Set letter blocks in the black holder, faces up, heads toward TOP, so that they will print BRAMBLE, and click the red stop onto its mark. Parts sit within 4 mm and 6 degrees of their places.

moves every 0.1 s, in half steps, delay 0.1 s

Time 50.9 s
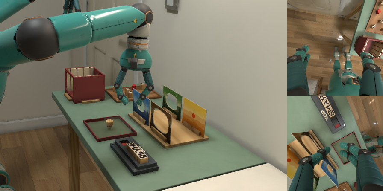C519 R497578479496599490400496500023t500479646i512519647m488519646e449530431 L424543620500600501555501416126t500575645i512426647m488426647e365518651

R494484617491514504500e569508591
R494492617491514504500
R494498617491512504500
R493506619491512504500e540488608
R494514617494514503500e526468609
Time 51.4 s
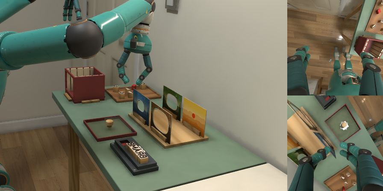C519 R496573511490598482401492514023t500479646i512519647m488519646e468533457 L424543620500600501555501416126t500575645i512426647m488426647e365519651

R494520617494514503500e517470613
R494530613491514504500e510484617
R496540609491514504500e504502616
R497550607494512503500
R496558602494512503500
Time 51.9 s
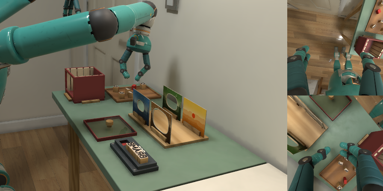C519 R494580543483595475404490528023t500479646i512519647m488519646e473528490 L424543620500600501555501416126t500575645i512426647m488426647e365518651

R496558584495512504500
R497552557496508503500
R498536529
R499516511
hold
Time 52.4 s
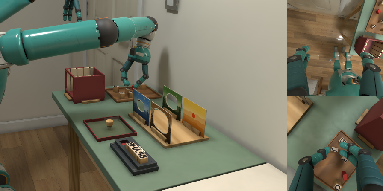C519 R493594562477593472407488536023t500479646i512519647m488519646e471538513 L424543621500600501555501416126t500575645i512426647m488426647e365518651

hold
R503510499
R504520500
R504526500
R502524501
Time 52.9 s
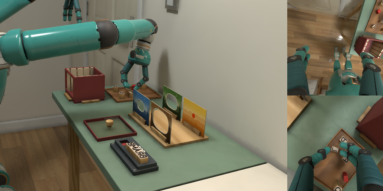C519 R493597562478594473407489536023t500479646i512519647m488519646e471539513 L424543620500600501555501416126t500575645i512426647m488426647e365518651

R500518500
R500510500
R499504502
hold
R500500500
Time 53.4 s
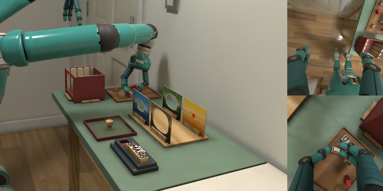C519 R494601563478594473407489536023t500479646i512519647m488519646e472542513 L424543620500600501555501416126t500575645i512426647m488426647e365518651

hold
Rt500506499i500496500m500496500
Ri500495500m500495500
Ri500495500
Rt500502499i500499499m500499499
R500498500t500503498i500499499m500497498
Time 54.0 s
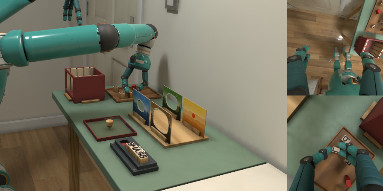C519 R494601563478594473407489536016t500483646i512515647m488518647e472542513 L424543620500600501555501416126t500575645i512426647m488426647e365518651

R500486500
R499468497500502500500t500504499i500498500m500495499e498476495
R501442478500516500500
R502424454500532500500
R503422427502546501500m500494498
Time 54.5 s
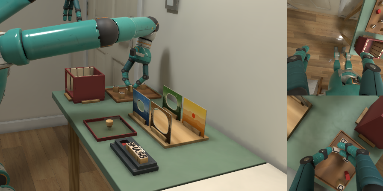C519 R494591559476594475411489544015t500484645i512513646m488518647e472537510 L424543621500600501555501416126t500575645i512426647m488426647e365518651

R504426407501554503500
R504436395501556503500e500466380
R504444391499558502500e491470380
R502458386499558502500e483482378
R504470382499556502500e474494378
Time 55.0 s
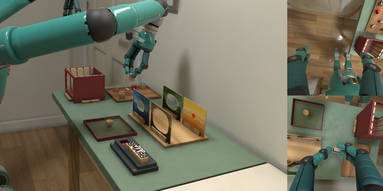C519 R494573530466594493449488585014t500484645i512513646m488518647e471527473 L424543620500600501555501416126t500575645i512426647m488426647e365518651

R504480378499556502500e465498379
R504490378499558502500
R503500379501556503500
R502508377500556500500
R501516378500556500500
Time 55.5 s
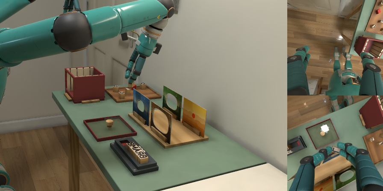C519 R495570500466594510495488599014t500484645i512513646m488518647e462528447 L424543620500600501555501416126t500575645i512426647m488426647e365518651

R503524379499556502500
R504534382499558502500
R501546387500558500500
R500558394500556500500e431518443
R501562401500552500500e440518455
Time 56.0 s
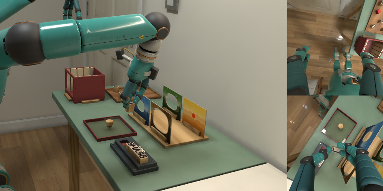C519 R495580468476594526548488587014t500484645i512513646m488518647e443532425 L424543620500600501555501416126t500575645i512426647m488426647e365518651

R501558426500540500500
R501546455498524499500
R501526480
R501508494
hold
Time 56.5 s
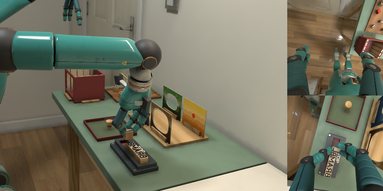C519 R496592453484594531569488571014t500484645i512513646m488518647e433535417 L424543620500600501555501416126t500575645i512426647m488426647e365518651

R500498500500500500500
R500500500
R499512502502498496500
R499524502503496495500
R500526500
R498526499
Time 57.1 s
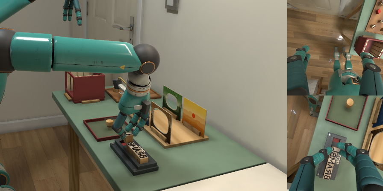C519 R496595453485594532568486572014t500484645i512513646m488518647e432535417 L424543620500600501555501416126t500575645i512426647m488426647e365518651

R500518500
R502512496
R502508496
R502504496
hold
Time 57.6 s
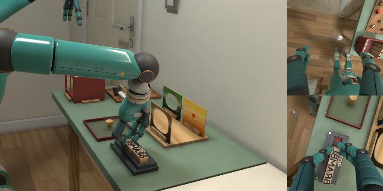C519 R496599453486594532568486572014t500484645i512513646m488518647e432535417 L424543620500600501555501416126t500575645i512426647m488426647e365518651

hold
hold
Rt500502500m500497499
Rt500501500m500499500
Rt500499500i500502500m500502500
Rt500497500i500503500m500503500
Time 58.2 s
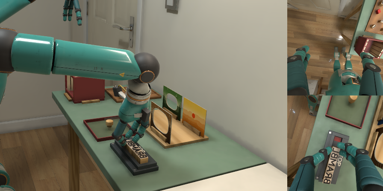C519 R496599453485594532568486572015t500484646i512513646m488518647e432535417 L424543620500600501555501416126t500575645i512426647m488426647e365518651

Rt500496500i500505500m500504500
hold
Rt500497500i500505501m500501500
hold
R500492500
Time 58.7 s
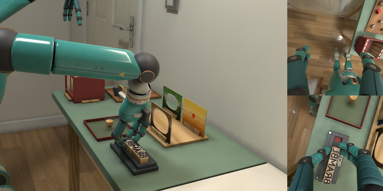C519 R496599453486594532568486572024t500479646i512518646m488522647e432535417 L424543620500600501555501416126t500575645i512426647m488426647e365518651

R500476500
R496456525498504499500i500501500
R488440569495512497500
R482436602493518496500
R479446616490520497500e521500511
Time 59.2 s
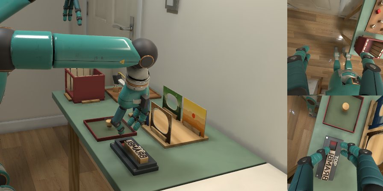C519 R495590460488594531570486570026t500478646i512520647m488522647e432534417 L424543620500600501555501416126t500575645i512426647m488426647e365518651

R479458620489520499500
R480466627492520498500
R480476627492520498500
R479482629491520500500
R479488629491520500500
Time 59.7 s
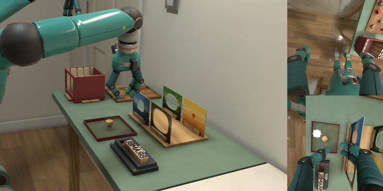C519 R489578497497597522583490555026t500478646i512521647m488522647e447531428 L424543620500600501555501416126t500575645i512426647m488426647e365518651

R477494628491520500500
R479500629491520500500
R480504627493520501500e563482606
R479508629493522501500
R480512627491522500500
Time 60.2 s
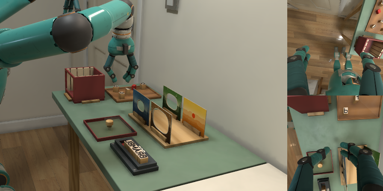C519 R483578532500599513592495539026t500478646i512521647m488522647e466526456 L424543620500600501555501416126t500575645i512426647m488426647e365519651

R479522629491520500500
R480532627491520500500e526498634
R481540621490520502500e513502634
R480546618492520502500e503512635
R483550600495516502500e495518615
